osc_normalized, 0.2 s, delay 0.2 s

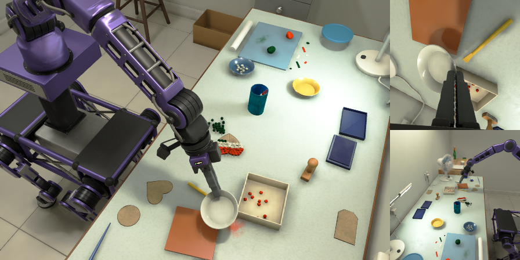R 707 -178 95, 41 -10 -91, -35 90 -26, 2. Camera 847 -571 828, -29 57 -77, 89 45 0

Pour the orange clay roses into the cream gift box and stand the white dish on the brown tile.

[-0.077, -0.087, -0.084, -0.206, 0.086, -0.010, 1.00]
